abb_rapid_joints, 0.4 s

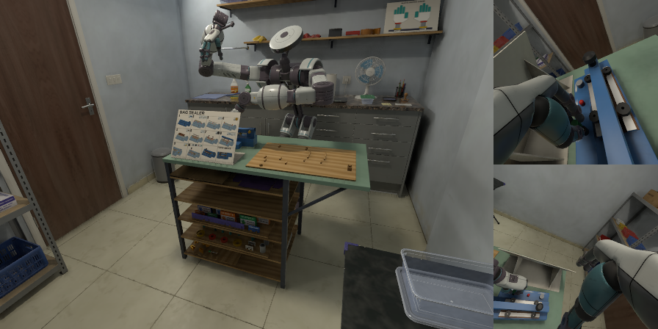R joints 128 48 -52 109 -102 112 -127, 650 -221 1370, -1 0 -100, 100 0 -1, 119, tips 21 -14 152, 30 130 154, 6 130 155. L joints 111 34 -91 105 70 -51 22, 714 -63 917, 1 0 -100, -58 82 0, 7, tips 22 -42 153, 34 -68 154, 9 -71 155. Torso joints 422. Base. Camera 1874 996 1395, -71 -57 -41, -61 79 -4
T_ROB_R: MoveAbsJ [128.2,48.4,-51.7,109.5,-101.7,111.6,-127.1], vmax, fine, tool0;
T_ROB_R: g_MoveTo 119.0;
T_ROB_R: Set_thumb [21.3,-13.6,151.9];
T_ROB_R: Set_index [30.0,129.6,153.6];
T_ROB_R: Set_middle [5.7,130.3,154.5];
T_ROB_L: MoveAbsJ [111.4,34.0,-91.2,105.1,69.7,-51.4,21.6], vmax, fine, tool0;
T_ROB_L: g_MoveTo 6.7;
T_ROB_L: Set_thumb [21.8,-42.1,152.9];
T_ROB_L: Set_index [33.8,-67.6,154.5];
T_ROB_L: Set_middle [8.8,-70.7,154.6];
Set_torso [421.7];
Set_base [0.0,0.0,0.0];

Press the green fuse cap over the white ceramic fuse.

T_ROB_R: Set_thumb [21.2,-13.5,151.9];
T_ROB_L: MoveAbsJ [110.9,33.9,-91.3,104.9,69.2,-51.2,21.7], vmax, fine, tool0;
T_ROB_L: g_MoveTo 0.0;
T_ROB_L: Set_thumb [22.6,-50.4,150.8];
T_ROB_L: Set_index [32.7,-63.0,152.9];
T_ROB_L: Set_middle [8.5,-66.2,152.9];
Set_base [0.0,-0.1,0.0];
